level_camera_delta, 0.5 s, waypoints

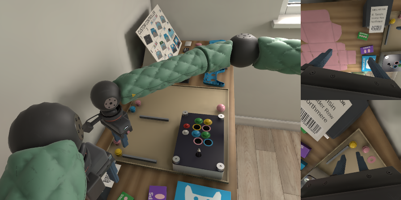R -169 569 457, 1 100 0, -73 1 68, 32. L -158 405 176, 0 100 0, 53 0 85, 110. Base. Camera 1447, -7 65 76, 99 11 0

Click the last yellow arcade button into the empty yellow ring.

R477518495501498501500 L501500501 B500500500
